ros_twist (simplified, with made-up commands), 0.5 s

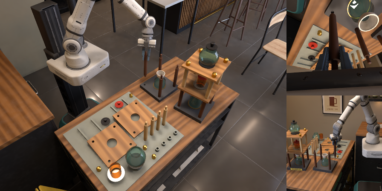R 450 245 249, 20 -35 -91, 87 50 0, 21. Camera 1094 -644 1082, -40 55 -73, 79 61 2

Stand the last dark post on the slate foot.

twist: {linear: {x: 0.008, y: -0.017, z: -0.035}, angular: {x: 0.00, y: 0.00, z: 0.00}}
gripper: {position: 0.000}
